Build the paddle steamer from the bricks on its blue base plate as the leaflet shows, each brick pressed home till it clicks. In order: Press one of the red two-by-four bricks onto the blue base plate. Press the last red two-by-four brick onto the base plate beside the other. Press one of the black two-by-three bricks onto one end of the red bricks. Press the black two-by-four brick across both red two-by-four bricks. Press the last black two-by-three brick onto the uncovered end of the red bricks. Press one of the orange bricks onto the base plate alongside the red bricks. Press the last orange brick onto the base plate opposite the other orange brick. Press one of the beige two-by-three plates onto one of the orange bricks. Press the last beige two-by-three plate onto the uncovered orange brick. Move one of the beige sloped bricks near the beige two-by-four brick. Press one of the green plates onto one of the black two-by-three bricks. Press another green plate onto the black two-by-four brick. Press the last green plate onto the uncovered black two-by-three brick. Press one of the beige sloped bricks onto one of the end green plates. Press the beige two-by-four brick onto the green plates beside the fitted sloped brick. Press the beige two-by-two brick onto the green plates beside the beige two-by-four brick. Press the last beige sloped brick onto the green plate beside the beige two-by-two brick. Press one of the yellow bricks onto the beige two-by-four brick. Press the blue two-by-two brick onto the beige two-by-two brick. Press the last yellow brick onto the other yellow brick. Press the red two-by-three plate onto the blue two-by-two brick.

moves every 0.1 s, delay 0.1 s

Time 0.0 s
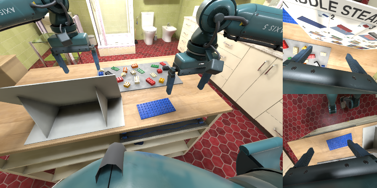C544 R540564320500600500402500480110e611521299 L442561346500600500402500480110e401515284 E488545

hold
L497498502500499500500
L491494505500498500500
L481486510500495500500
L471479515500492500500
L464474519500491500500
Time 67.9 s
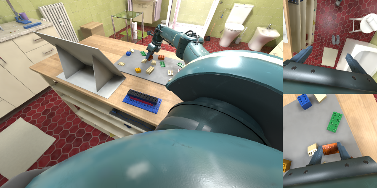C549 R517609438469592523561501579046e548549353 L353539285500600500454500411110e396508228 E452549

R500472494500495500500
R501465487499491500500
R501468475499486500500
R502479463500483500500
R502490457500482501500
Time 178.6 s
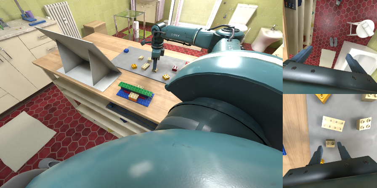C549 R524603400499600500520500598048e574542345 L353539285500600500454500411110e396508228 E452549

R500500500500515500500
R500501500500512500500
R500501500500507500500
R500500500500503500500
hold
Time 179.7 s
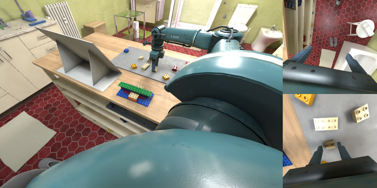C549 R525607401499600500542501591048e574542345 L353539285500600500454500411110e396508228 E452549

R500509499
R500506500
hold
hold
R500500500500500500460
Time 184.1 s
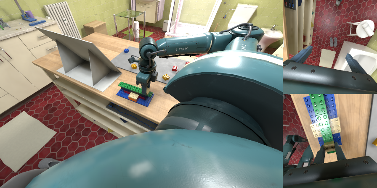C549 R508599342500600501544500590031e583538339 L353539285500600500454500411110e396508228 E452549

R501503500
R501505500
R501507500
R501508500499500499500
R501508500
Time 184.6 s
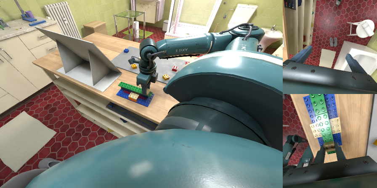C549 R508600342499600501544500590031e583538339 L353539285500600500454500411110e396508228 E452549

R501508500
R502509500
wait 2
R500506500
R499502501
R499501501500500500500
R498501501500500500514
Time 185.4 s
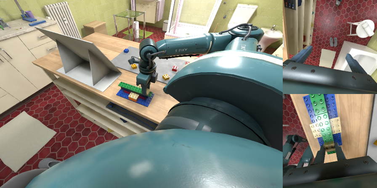C549 R508600342500600500544500590031e582539339 L353539285500600500454500411110e396508228 E452549

hold
R500500500
hold
R500498500
R500492500
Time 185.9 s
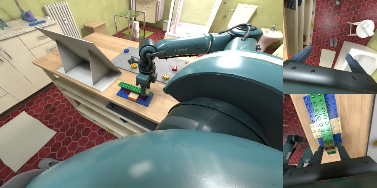C549 R508600342500600500544500590045e582539339 L353539285500600500454500411110e396508228 E452549

R500485502499499500503
R500478509499494500500
R500475519500489500500
R500481528500484500500
R501489535500481500500
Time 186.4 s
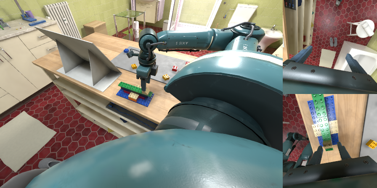C549 R508591346500600500536500593048e582538339 L353539285500600500454500411110e396508228 E452549

R501496537500481500500
R501498537501481500500
R501500535501480500500
R501500535501480500500
R501500535500481500500
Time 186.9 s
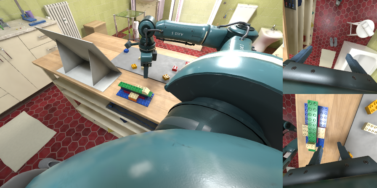C549 R508588364500600500502501600048e579539341 L353539285500600500454500411110e396508228 E452549

R500500534500481500500e489501508
R501501534501481500500
R501500534501480500500
R501501534501480500500
R501502534501481500500
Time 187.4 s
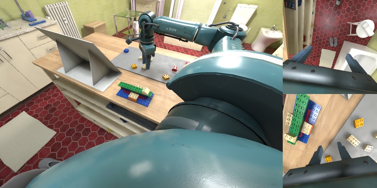C549 R509588382500600499467501595048e573540345 L353539285500600500454500411110e396508228 E452549

R501506534501481500500
R501509533500480500500
R501514532500480500500
R501518530501481500500
R501524525501482500500
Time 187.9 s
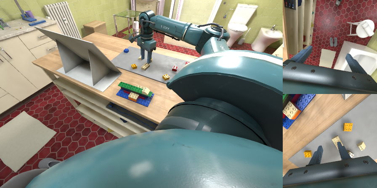C549 R510592400499600499437500577048e564543349 L353539285500600500454500411110e396508228 E452549

R501526519501483500500
R500522511501487500500
R500515505501492500500
R500507501
hold
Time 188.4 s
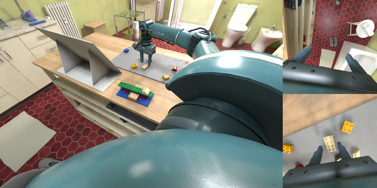C549 R510603408499600500419499559048e558546351 L353539285500600500454500411110e396508228 E452549

R500500500500500500500
hold
hold
R500507500
R501513501500499500500
R501515501
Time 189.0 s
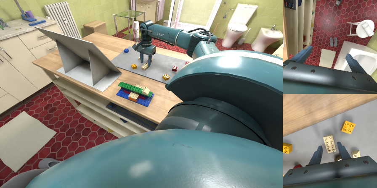C549 R510604408499600500419499558048e558547351 L353539285500600500454500411110e396508228 E452549

R500511501
R500507500
R500505500
hold
R500501500
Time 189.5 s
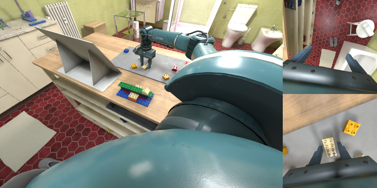C549 R510610409499600500418499557048e557549351 L353539285500600500454500411110e396508228 E452549

hold
R500500500500500500460
R500500500499500500460
R500500500499500500460
R500499500500500500462
hold
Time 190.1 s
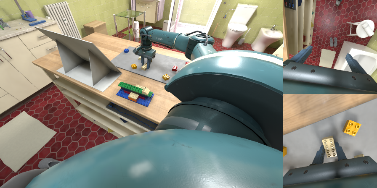C549 R510610409499600499418500558031e557549351 L353539285500600500454500411110e396508228 E452549

R500500500
hold
hold
R500492500
R500483500500501500500
R500471498500505501500
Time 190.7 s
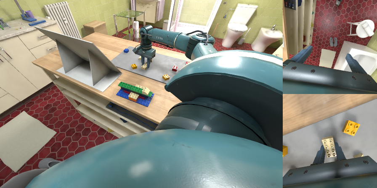C549 R510608409499600499418499558030e557548351 L353539285500600500454500411110e396508228 E452549

R499465494500510500500
R498466486500515500500
R497471479500519500500
R497478473499520500500
R496483470499520500500
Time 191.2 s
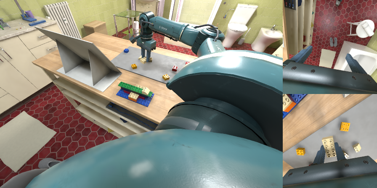C549 R509592402499600500434499576030e562544350 L353539285500600500454500411110e396508228 E452549

R495489469499520500500
R495493468499520500500
R494497468499520500500
R494499468500519500500
R493500468500520500500
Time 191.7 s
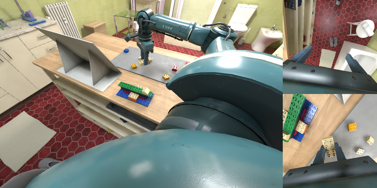C549 R506587385499600500465500594030e570542347 L353539285500600500454500411110e396508228 E452549

R492500468499520500500
R491500468499520500500
R491499468500520500500
R491499468500520500500
R490500468499520500500
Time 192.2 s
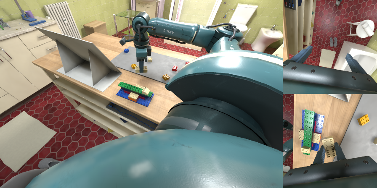C549 R502587369499600501501499600030e573541345 L353539285500600500454500411110e396508228 E452549

R488502467499520500500e498499502
R488504467500519500500e494498503
R488507469500518500500
R490510473499517500500
R493512481499513500500
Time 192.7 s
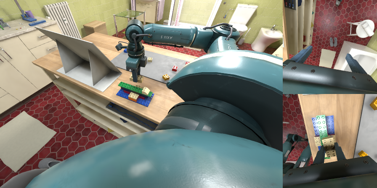C549 R496589352500600500534500594030e571541346 L353539285500600500454500411110e396508228 E452549

R497510490500507500500
R499506497500503500500
hold
hold
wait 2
R502504499
